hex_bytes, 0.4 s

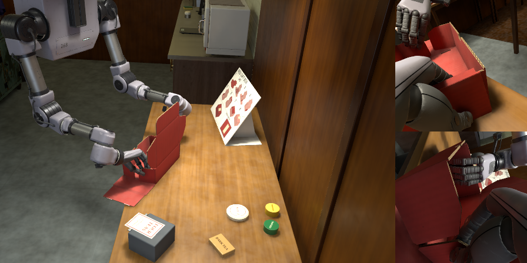R -179 926 1303, 62 79 -3, 32 -22 92, 0, tips 14 37 124, 20 47 125, 5 52 124, -12 56 122, -28 49 109. L -142 957 1555, -30 95 2, 36 9 93, 6, tips 18 -43 123, 22 -63 125, 5 -66 124, -12 -64 121, -33 -72 109. Base. Camera 1763, 2 49 87, 100 -5 0

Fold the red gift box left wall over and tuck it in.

800800800800800800FFF8008008008008008008008008008008008008008008008277B07ED7E28867CFFFF81184182680C7D180D8007E28078007F5810800800800800800800
